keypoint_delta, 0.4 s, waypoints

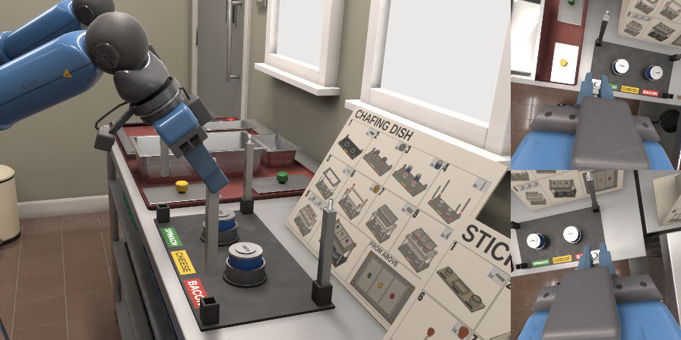R -47 256 709, 53 83 19, 34 0 -94, 15. L -175 228 1067, 53 82 20, 34 0 -94, 15. Base. Camera 490, 1 32 95, 100 -4 0

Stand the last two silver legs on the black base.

R500499502502500492497500507 L500500502497499506502499492 B494490500
